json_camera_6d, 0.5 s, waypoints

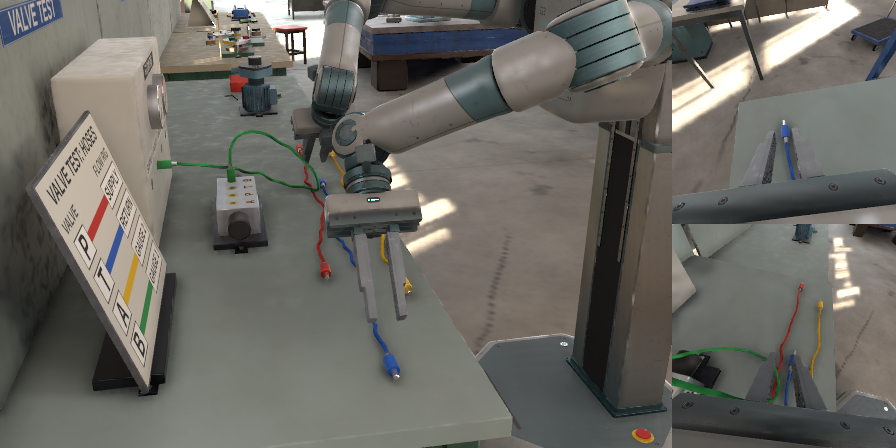R -47 -149 1537, -17 40 90, 96 -12 24, 28. L 67 115 930, 11 92 -39, -99 7 -12, 28. Base. Camera 526, -2 -93 -38
{"right": {"position": [-0.047, -0.149, 1.537], "rotation": [-0.202, -0.908, 0.367, 0.964, -0.118, 0.239], "gripper": 0.028}, "left": {"position": [0.067, 0.115, 0.930], "rotation": [0.078, -0.395, -0.915, -0.991, 0.072, -0.115], "gripper": 0.028}, "base": [0.000, 0.000, 0.000]}

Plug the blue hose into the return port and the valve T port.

{"right": {"position": [-0.028, -0.134, 1.552], "rotation": [-0.111, -0.918, 0.381, 0.990, -0.070, 0.121], "gripper": 0.028}, "left": {"position": [0.067, 0.115, 0.930], "rotation": [0.078, -0.395, -0.915, -0.991, 0.072, -0.115], "gripper": 0.029}, "base": [0.000, 0.000, 0.000]}
